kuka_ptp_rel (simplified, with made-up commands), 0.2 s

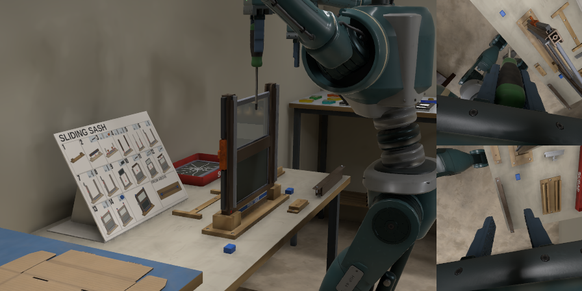R joints 137 68 -109 132 119 -97 -28, 298 -254 416, 0 -1 -100, 100 1 0, 44. L joints 146 52 -103 127 136 -96 110, 267 179 486, 0 0 -100, 59 -81 0, 29. Torso joints 427. Base. Camera -308 1478 558, 45 -87 -21, -89 -46 0

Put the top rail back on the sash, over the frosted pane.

R: PTP_REL {A1 -2.59, A2 11.25, A3 -1.90, A4 3.40, A5 -7.13, A6 -2.72, A7 -6.37}
L: GRIP(0.4)
